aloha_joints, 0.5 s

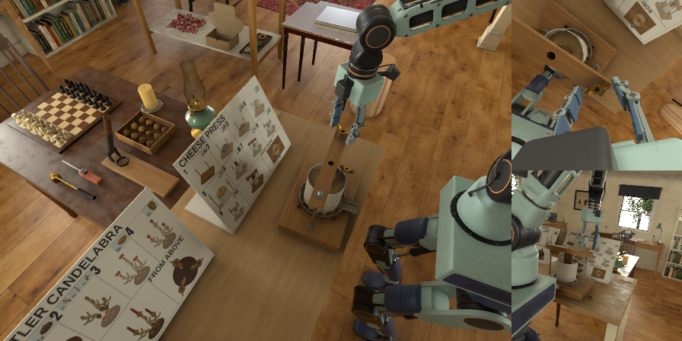R joints -95 -33 -91 116 -36 67 -30, 408 -102 258, 1 0 -100, 75 -66 1, 62. Torso joints 347. Base. Camera 392 502 833, 26 -53 -80, -92 -39 -3
[-1.661, -0.573, -1.592, 2.021, -0.628, 1.175, -0.522, 0.45, 0.347, 0.000, 0.000, 0.000]

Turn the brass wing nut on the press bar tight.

[-1.749, -0.580, -1.641, 1.981, -0.631, 1.182, -0.495, 0.41, 0.347, 0.000, 0.000, 0.000]
